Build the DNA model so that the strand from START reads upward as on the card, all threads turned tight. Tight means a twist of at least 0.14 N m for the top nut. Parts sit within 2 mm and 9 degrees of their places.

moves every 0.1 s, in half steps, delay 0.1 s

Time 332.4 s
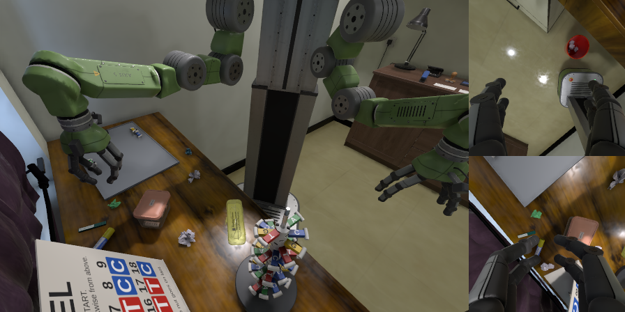C539 R412604351501600500598500518022t519481647i518519647m482520647r482481646e463553409 L617608338500600500404500528126t518574647i518426647m482426647r482574647e595573406

R412552589499466502500
R417550592501468503500
R420550590501470503500
R426548589499470502500
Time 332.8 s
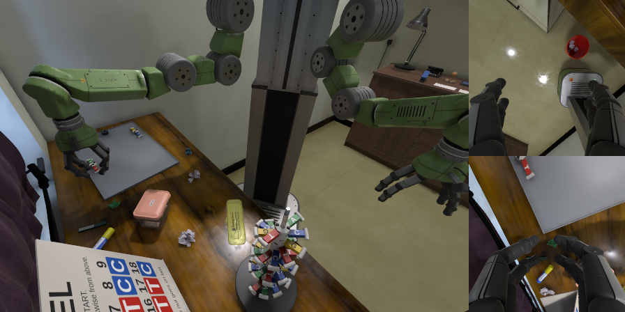C539 R395614367501600500592499539022t519481647i518519647m482520647r482481646e455556416 L617608338500600500404500528126t518574647i518426647m482426647r482574647e595573406

R431546587499472502500
R436542583501476503500e466522529
R442538577501478503500
R450532568501480503500
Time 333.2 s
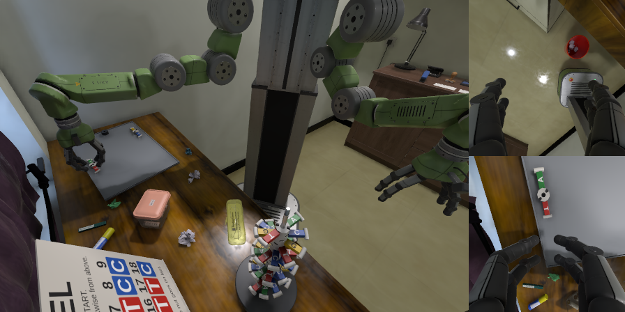C539 R378626388501600500580499559022t519481647i518519647m482520647r482481646e446559422 L617608338500600500404500528126t518574647i518426647m482426647r482574647e595574406

R458526559501482503500
R470522547501486503500
R478516536499492502500
R489512519499496502500
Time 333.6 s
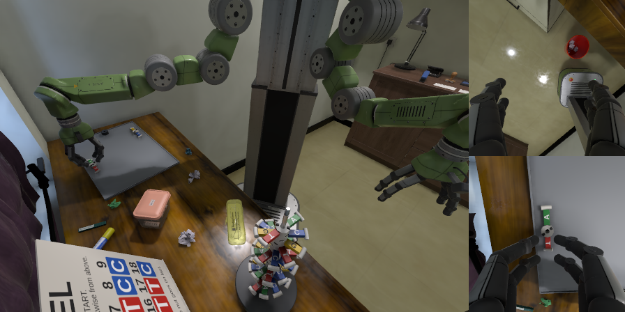C539 R368633401501600500572499570022t519481647i518519647m482520647r482481646e440560426 L617608338500600500404500528126t518574647i518426647m482426647r482574647e595574406

R498508508
hold
R503500499
hold
